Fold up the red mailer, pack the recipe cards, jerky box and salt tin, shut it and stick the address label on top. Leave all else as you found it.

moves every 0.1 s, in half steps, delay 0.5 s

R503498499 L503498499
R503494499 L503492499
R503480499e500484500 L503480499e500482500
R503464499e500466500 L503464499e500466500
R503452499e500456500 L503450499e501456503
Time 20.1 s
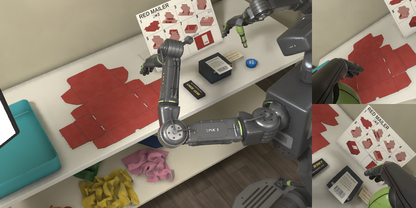C544 R558783636500600500432499573096t515488623i521606624m504606625r487607622l472604602e640755656 L477777574500600499568499427096t515512623i521394624m504394625r487393622l472396602e489769493

R503448499e498454499 L503446499e499456504
R503450499e498456499 L503450499e499456504
R503458499e500460500 L503458499e500460500
R503460499e500462500 L503460499e500462500
R503462499e500464500 L503462499e500464500
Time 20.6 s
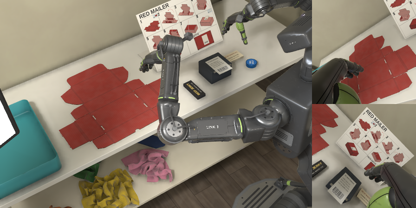C544 R558776637500600500432500573096t515488623i521606624m504606625r487607622l472604602e640749656 L477770574501600499568499427096t515512623i521394624m504394625r487393622l472396602e489762493

R503462499e499464502 L503462499e500464500
R503468499e501466503 L504466498e499464497
R503480499e501476503 L504480498e499474494
L503494499
hold
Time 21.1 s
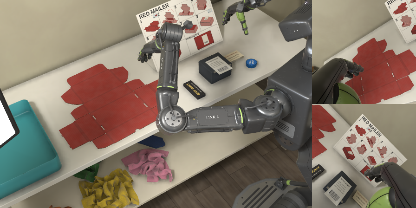C544 R558765637500600500432500573096t515488623i521606624m504606625r487607622l472604602e640738655 L477759574501600499568499427096t515512623i521394624m504394625r487393622l472396602e489751493

L503496499
hold
hold
B500502499
B501507498
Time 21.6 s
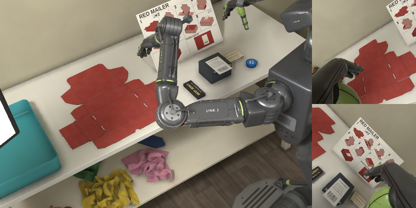C544 R558761637500600500432500573096t515488623i521606624m504606625r487607622l472604602e640733656 L477755574501600499568499427096t515512623i521394624m504394625r487393622l472396602e489746492

B502515496
B503523495
B503530493
B504536491
B505542489
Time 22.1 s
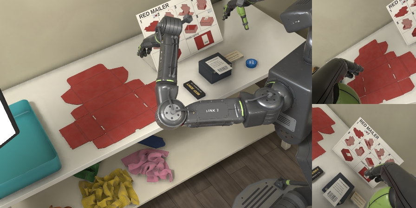C544 R558760636500600500432500573096t515488623i521606624m504606625r487607622l472604602e639733655 L477754574500600499568499427096t515512623i521394624m504394625r487393622l472396602e488746492

B506547488
B507551487
B508556486
B508559485
B508562484
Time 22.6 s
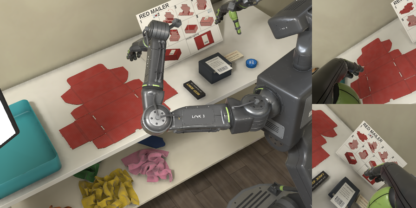C544 R547760628500600500434500575096t515488623i521606624m504606625r487607622l472604602e629733644 L464755568500600499566499425096t515512623i521394624m504394625r487393622l472396602e472746486

R501498496 B508563484
B508563484
B508563484
B508561484
B508559485
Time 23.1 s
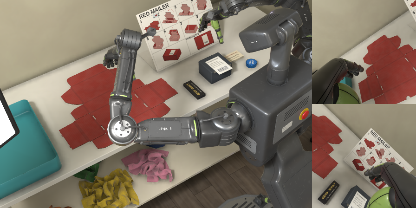C544 R527760614500600500438500579096t515488623i521606624m504606625r487607622l472604602e609733625 L440755559500600499561499421096t515512623i521394624m504394625r487393622l472396602e444746476

B507556486
B506552487
B506547488
B506543489
B505537490
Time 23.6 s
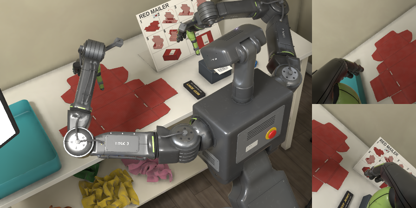C544 R503760599500600500443500582096t515488623i521606624m504606625r487607622l472604602e587733606 L414755549501600499557499418096t515512623i521394624m504394625r487393622l472396602e413746467

B504530492
B503523494
B502515496
B501508498
hold
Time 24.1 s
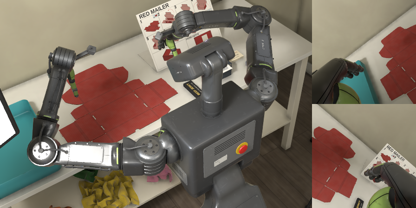C544 R485760589500600500447500585096t515488623i521606624m504606625r487607622l472604602e570733593 L394755544500600499553499415096t515512623i521394624m504394625r487393622l472396602e390746462

hold
hold
hold
hold
L501498498
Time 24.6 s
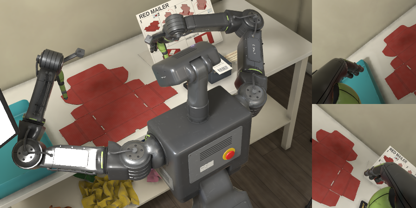C544 R480760587500600500448500585096t515488623i521606624m504606625r487607622l472604602e564733589 L388755542500600499552499414096t515512623i521394624m504394625r487393622l472396602e383746460

R501502496496500502500
R496510488489502505500
R489520480480502508500
R483526472473502511500
R478530461465506512500e497524508
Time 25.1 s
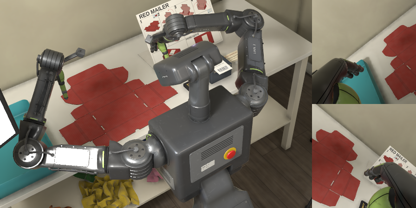C544 R480760587500600500448500585096t515488623i521606624m504606625r487607622l472604602e564733589 L388755542500600499552499415096t515512623i521394624m504394625r487393622l472396602e383746460

R473532450455508516500e497530508
R469534443447512517500e497534508
R469532435437516518500
R466524429428520516500
R465516428419526515500
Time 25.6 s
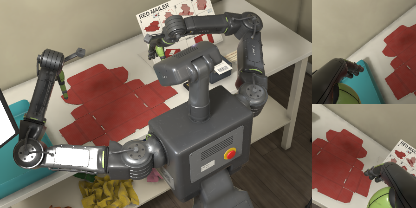C544 R476766580492598480450514585096t515488623i521606624m504606625r487607622l472604602e563737591 L388755543500600499552499414096t515512623i521394624m504394625r487393622l472396602e383746460

R464506429412530512500e499558504
R464494432401536507500e502560501
R463482444392540502500
R462472460384544493500
R462470484375548485500
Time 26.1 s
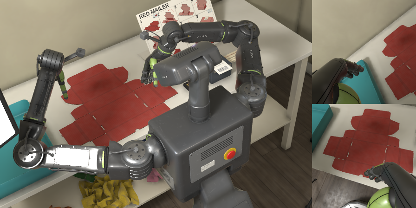C544 R466773560472566430458557571096t515488623i521606624m504606625r487607622l472604602e561750593 L388755543500600499552499414096t515512623i521394624m504394625r487393622l472396602e383746460

R462470510367550479500
R461478539358550474500
R460492569352550469500
R460512598348550467500
R462530617358548471500
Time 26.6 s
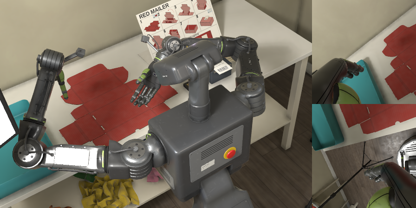C544 R454765547440483422477597497096t515488623i521606624m504606625r487607622l472604602e562768592 L388755543500600499552499415096t515512623i521394624m504394625r487393622l472396602e383746460

R465542626373550477500
R469546627393552483500
R475544626410554487500
R480542622424554491500
R486536616435556492500
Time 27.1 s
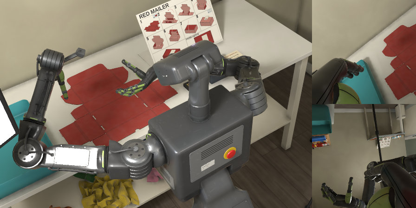C544 R440765571410458513474528408096t515488623i521606624m504606625r487607622l472604602e565789585 L388755543500600499552499414096t515512623i521394624m504394625r487393622l472396602e383746460

R494532608445556492500
R503528599450556492500
R512528588453554495500e453498505
R520526577456552494500
R530524566456552494500
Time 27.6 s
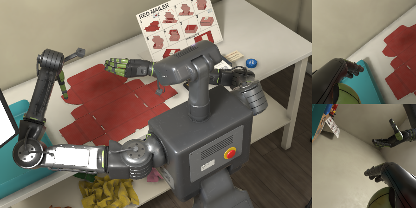C544 R433779607430507571432463437096t515488623i521606624m504606625r487607622l472604602e558796582 L388755543500600499552499414096t515512623i521394624m504394625r487393622l472396602e383746460

R537522556456550494500
R542524545456548494500e462484503
R545520533456546494500e466482504
R547518520456542497500e467484502
R546518510457540495500e472484502
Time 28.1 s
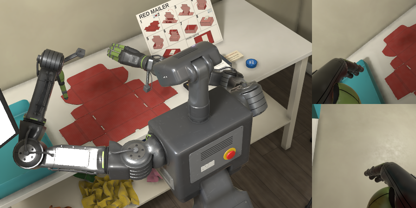C544 R438789630472547584412452497096t515488623i521606624m504606625r487607622l472604602e547796582 L388755543500600499552499414096t515512623i521394624m504394625r487393622l472396602e383746460

R545512502459536496500
R542510492462532496500
R538508487463528497500
R536506483466524496500
R531502480469520496500
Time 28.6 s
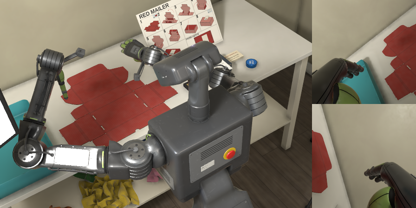C544 R451797638506579561420467550096t515488623i521606624m504606625r487607622l472604602e538792583 L388755543500600499552499414096t515512623i521394624m504394625r487393622l472396602e383746460

R526500479472518495500
R522498481476514496500
R518498484481512496500
R515496486485508497500
R511496488489506498500
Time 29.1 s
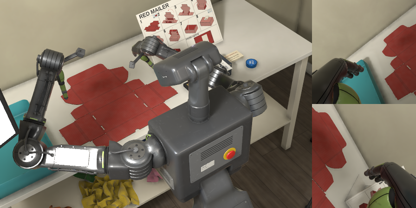C544 R461801633521594528435492576096t515488623i521606624m504606625r487607622l472604602e534789583 L388755543500600499552499414096t515512623i521394624m504394625r487393622l472396602e383746460

R507496493494504498500
R505498496
hold
hold
hold
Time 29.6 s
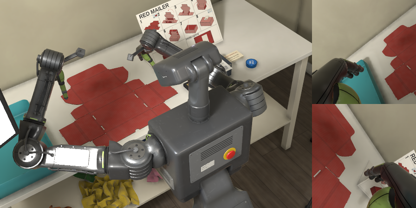C544 R465801628526596509443508582096t515488623i521606624m504606625r487607622l472604602e531787583 L388755543500600499552499414096t515512623i521394624m504394625r487393622l472396602e383746460

hold
R504496501
R506496499
R506496499
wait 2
R501524513t500502501i500498501m500498500r500498500l500498501 L497524515500502500500t500498501i500502501m500502500r500502500l500502501
R499554526t500510501i500490501m500493500r500492500l500494503 L491554535498504499500t500490501i500510501m500507500r500508500l500506503
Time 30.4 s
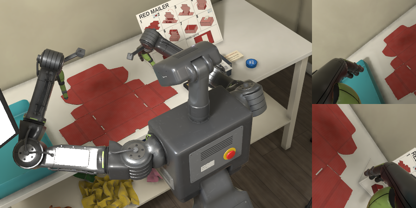C544 R465801628526596508444509582096t515488623i521606624m504606625r487607622l472604602e531787583 L388755543500600499552499414096t515512623i521394624m504394625r487393622l472396602e383746460

R497578539t500511503i500495502m500497501r500495500l500497502 L485578550497504498500t500489503i500505502m500503501r500506500l500504502
R496588545499500502500t500505500i500497500m500496500r500497500 L481590557496504499500t500495500i500503500m500504500l500500501
R496590545t500503500i500497500m500496500r500495500l500496502 L481594560497506501500t500497500i500503500m500504500r500505500l500504502
R496584541t500500499i500496499l500497501 L482594558498506499500t500500499i500503499l500502501e502532533
R497566532t500501499i500499498m500495500r500495500l500497501 L482596558498506499500t500499499i500501498m500505500r500504500l500504502e505530535
R500546522t500508501i500503499m500498500r500499500e491500496 L481596560498506499500t500491501i500497499m500503500r500501500l500499500
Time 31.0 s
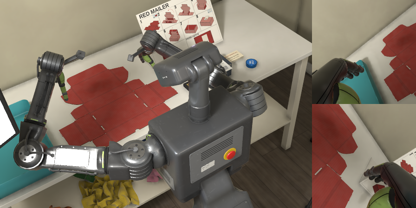C544 R465808632527596508444509582091t515494624i521599626m504602625r488601622l472600604e531790582 L387762547501600498550498414091t515506624i521401626m504398625r488398622l472400604e382750463

R500524510t501528500i500493502m500492500r500499500l500499501 L481598560498504499500t501470499i500508502m500509500r500501500l500499500
Rt500504500i500498500m500499500 L481596560498504499500t500496500i500502500m500501500
Rt500511499i500491500m500496500 L481602557498506499500t500490500i500510500m500504500
Rt499484499i500504498m500502500 L481598553500504500500t499518499i500496498m500497500
L482600544
